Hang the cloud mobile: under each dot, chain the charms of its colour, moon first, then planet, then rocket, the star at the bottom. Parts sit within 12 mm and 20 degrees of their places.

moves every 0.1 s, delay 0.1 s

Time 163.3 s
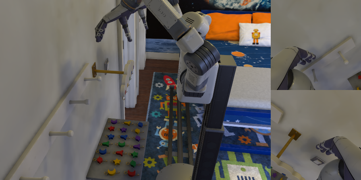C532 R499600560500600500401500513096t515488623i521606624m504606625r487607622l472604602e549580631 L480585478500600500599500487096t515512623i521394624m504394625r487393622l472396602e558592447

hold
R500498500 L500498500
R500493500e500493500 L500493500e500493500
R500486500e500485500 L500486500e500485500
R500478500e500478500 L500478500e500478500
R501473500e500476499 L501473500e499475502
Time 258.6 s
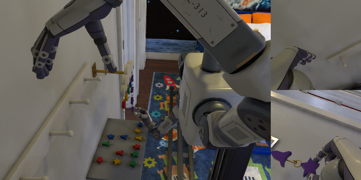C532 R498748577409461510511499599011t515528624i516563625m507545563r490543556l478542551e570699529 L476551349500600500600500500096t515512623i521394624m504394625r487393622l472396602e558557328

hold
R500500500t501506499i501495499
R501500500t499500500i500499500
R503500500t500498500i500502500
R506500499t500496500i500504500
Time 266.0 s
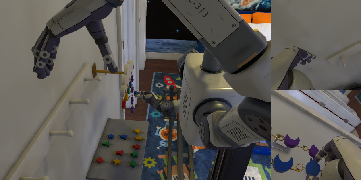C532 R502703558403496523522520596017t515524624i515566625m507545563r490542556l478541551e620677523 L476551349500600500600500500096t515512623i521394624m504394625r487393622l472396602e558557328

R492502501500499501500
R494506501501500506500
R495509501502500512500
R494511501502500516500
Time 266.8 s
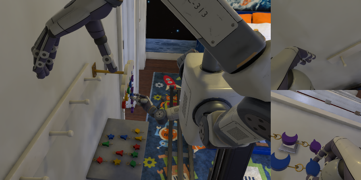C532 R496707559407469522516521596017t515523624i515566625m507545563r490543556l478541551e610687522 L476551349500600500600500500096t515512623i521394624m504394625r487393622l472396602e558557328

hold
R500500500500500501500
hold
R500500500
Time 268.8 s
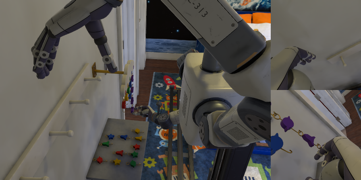C532 R499732553404520518521514597026t515518624i515576625m506543574r490541565l479539559e613685519 L476551349500600500600500500096t515512623i521394624m504394625r487393622l472396602e558557328

R489531493498499477500
R488531494499498477500
R488531493499498478500
R488531493499498478500
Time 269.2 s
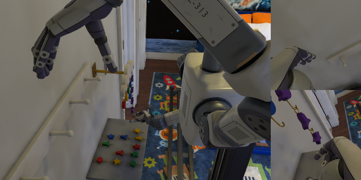C532 R495743550412544516523510597026t515518624i515576625m506543574r490540566l479539559e607689520 L476551349500600500600500500096t515512623i521394624m504394625r487393622l472396602e558557328

R488531493498498478500
R488531493498498478500
R488532493499498478500
R488532493499499477500
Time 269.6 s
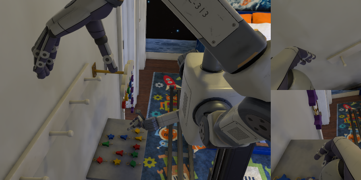C532 R491758547430570513523505597026t515518624i515576625m506543574r490540566l479539559e597694521 L476551349500600500600500500096t515512623i521394624m504394625r487393622l472396602e558557328

R488528495499499480500
R490523495498499484500
R494515497499499489500
hold
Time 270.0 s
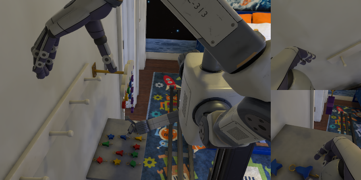C532 R487769545449585511522501598026t515518624i515576625m506543574r490540566l479539559e585699521 L476551349500600500600500500096t515512623i521394624m504394625r487393622l472396602e558557328

hold
hold
hold
R491505502t500505500i500495500
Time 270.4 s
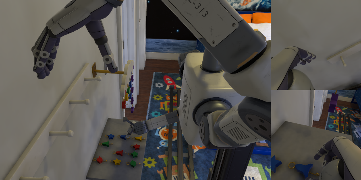C532 R487770544451587511521500598026t515518624i515576625m506543574r490540566l479539559e583700520 L476551349500600500600500500096t515512623i521394624m504394625r487393622l472396602e558557328

R483510503
R480515503i500495500
R486516503t500504500i500494500
R492513502
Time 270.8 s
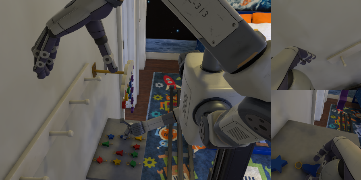C532 R482773545451587511521500598020t515523624i515572626m506543574r490540566l479539559e577701520 L476551349500600500600500500096t515512623i521394624m504394625r487393622l472396602e558557328

R497507501t500504500i500494500
Rt500504500i500494500
Rt500504500i500494500
R500500500t500504500i500494500
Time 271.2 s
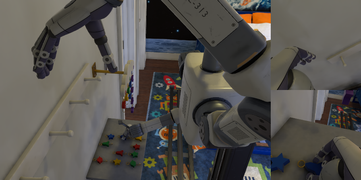C532 R480776546451587511521500598012t515527624i515564626m506543574r490540566l479539559e574702519 L476551349500600500600500500096t515512623i521394624m504394625r487393622l472396602e558557328

Rt500504500i501494500
Rt500504500i501494500
Rt500501500i500497499
Rt501505499i501494498m500500499
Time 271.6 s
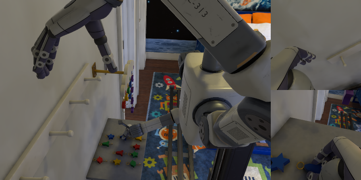C532 R480776546451587511521500598007t515530625i516559626m506543574r490540566l479539559e574702519 L476551349500600500600500500096t515512623i521394624m504394625r487393622l472396602e558557328

R502495500t501509497i502490496m500500497r500500497l500500497
R505486500500500501500t501512496i502489496
R510475502501500506500m500500497l501500497
R517465504502500513500t501513497i501489497m500500497r500500497l501501498e536489510
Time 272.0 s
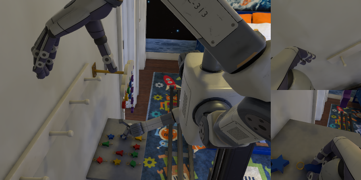C532 R481773546451586511521500598005t515530624i516558625m506544571r491540563l479539557e576702519 L476551349500600500600500500096t515512623i521394624m504394625r487393622l472396602e558557328

R521462506504499518500m500500497l501501498
R522464507504498520500t501512497i502489496m500500497r500500497l500500498
R520468508504498521500i502488496m500500497r500500497l500500498
R519469508504498522500
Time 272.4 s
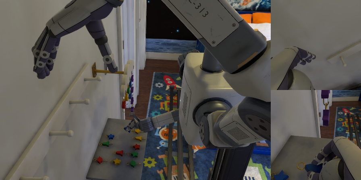C532 R488759548432572513520501598005t515531624i516558626m506544568r491540560l479540555e590697523 L476551349500600500600500500096t515512623i521394624m504394625r487393622l472396602e558557328

R519470507504498522500m500500497r499501498l500501498
R519470507504499522500
R519470508504499522500m500500497r499501498l500501498
R519469508504499522500e524484501
